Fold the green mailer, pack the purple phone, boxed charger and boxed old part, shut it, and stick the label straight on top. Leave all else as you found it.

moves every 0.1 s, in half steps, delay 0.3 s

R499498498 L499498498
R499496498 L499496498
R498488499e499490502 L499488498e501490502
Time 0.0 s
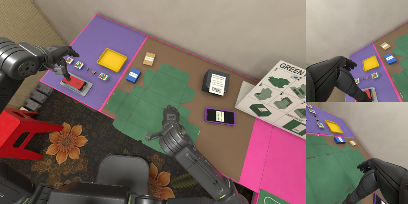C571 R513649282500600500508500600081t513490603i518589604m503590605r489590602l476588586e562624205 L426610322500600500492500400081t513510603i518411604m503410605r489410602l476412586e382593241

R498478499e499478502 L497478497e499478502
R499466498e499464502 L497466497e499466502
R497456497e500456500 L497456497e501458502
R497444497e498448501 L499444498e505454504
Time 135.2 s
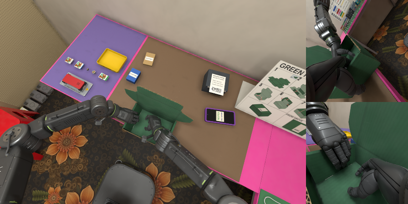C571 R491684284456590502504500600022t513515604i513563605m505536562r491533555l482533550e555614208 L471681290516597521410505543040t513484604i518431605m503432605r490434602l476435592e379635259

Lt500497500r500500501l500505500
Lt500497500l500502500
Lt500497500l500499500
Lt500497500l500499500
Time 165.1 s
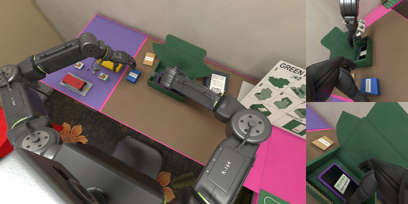C571 R524662340500600500545500589081t512487602i518591602m504593604r489592601l476590585e564596265 L465652346505600502401506486081t513514602i518415605m503414605r490416602l476415587e374616309

R579480406504458501500 L513512514501532504500t500496501
R577480406502458499500 L511514513501532504500t500491502i500495499m500502500l501500500
R577482408502458499500 L511512512501534504500t500497500i500494498m500501500l500502501
R576480410504458499500 L511512512499532504500t500497500l500506503e543502523
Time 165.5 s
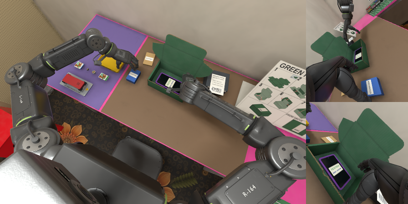C571 R538654323500600504521496598081t512487602i518591602m504593604r489592601l476590585e580591247 L467655349504600500401504511076t513508604i517421607m503417605r490416602l476411585e380619313

R576482412504460501500 L511510512499530502500t500491501i500501500m500503500l500505503e539492522
R566484421504464501500 L508508509501524502500t500502500i500500499m500499500l500500501e530488517
R554486435502470501500 L507506506501520502500i500496498l501502501e527488514
R539488453502478501500 L503506505501514502500t500506499l500502501e523490513
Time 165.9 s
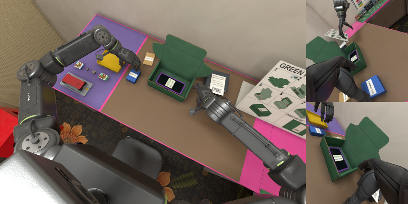C571 R552651307500600507495493600081t512487602i518591602m504593604r489592601l476590585e591592221 L469657352502600499405502531072t513502605i517418606m503418605r490416602l476415587e388621317

R526494468500486500500 L501504504499510502500
R513498483500492500500
hold
Li501497499
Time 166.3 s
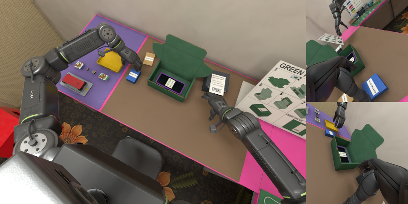C571 R561648296498600509477491597081t512487602i518591602m504593604r489592601l476590585e593594201 L471659353500600500410500543073t513504605i517419607m503417605r490416602l477418589e393618320

R499498498
hold
L499502498
L500526500e500496500
L500554500e504502501
L500572500e505516497
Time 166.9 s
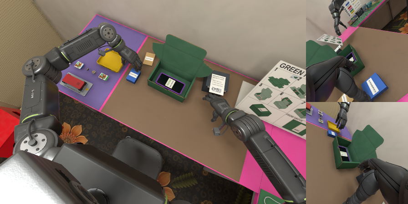C571 R562648295498600508475491596081t512487602i518591602m504593604r489592601l476590585e593595199 L471659354500600499410500544073t513504605i518419607m503417605r490416602l477418589e394618320

L498580499e507526496
L498576499
L498566499
L499552498
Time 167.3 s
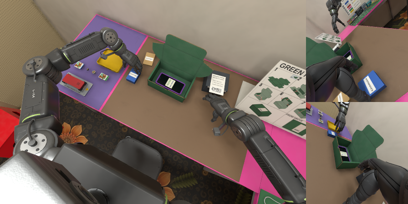C571 R562648295498600508475491596081t512487602i518591602m504593604r489592601l476590585e593595199 L471667354500600499410500544073t513504605i518419607m503417605r490416602l477418589e394619320

L499538498
L499522498
hold
hold
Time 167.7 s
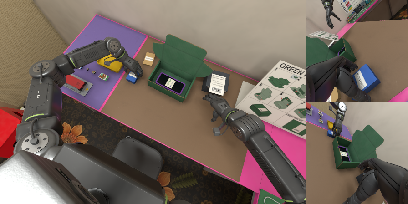C571 R562648295498600508475491596081t512487602i518591602m504593604r489592601l476590585e593595199 L471679354500600499410500544073t513504605i518419607m503417605r490416602l477418589e396624319

hold
Lt500497500i500496499m500503500r500503500l500503501
Lt500495500i500498499m500505500r500505500l500505502
Li500499499m500505500r500505500l500505502
Lt500496500i500500499m500505500r500505500l500505501
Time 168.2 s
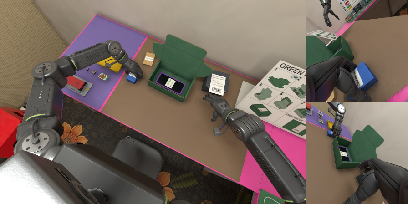C571 R562648295498600508475491596081t512487602i518591602m504593604r489592601l476590585e593595199 L471683354500600499410500544073t513504605i518419607m503417605r490416602l477418589e396625319

Lt500496500i500498499m500505500r500505500l500505500
Lt500495500i500496498m500505500r500505500l500503500
Li500492498m500505500r500505500l500496499
Lt500496500m500505500r500505500
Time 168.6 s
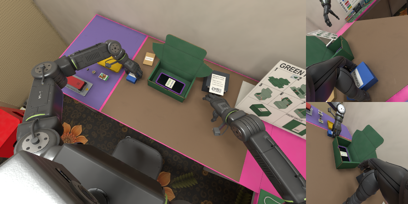C571 R562648295498600508475491596081t512487602i518591602m504593604r489592601l476590585e593595199 L471683354500600499410500544065t513499605i518420607m503423605r490422602l477426592e396625319

Lt500501500m500505500r500505500
Lt500499500m501500500r500498500
Lt500493500i500503501m500501500r500496500
Lt500486500i500506502m500501500r500496500
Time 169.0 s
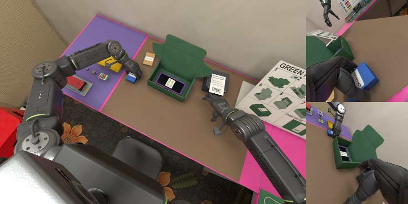C571 R562648295498600508475491596081t512487602i518591602m504593604r489592601l476590585e593595199 L471683354500600500410500544060t513495605i518417606m503428605r490427602l478429593e396625319

Lt500484499i500508502m500504499
Lt500487499m500506499
Li500504501m500510499r500501500
Lt499489499i500504501m500512499r500503500
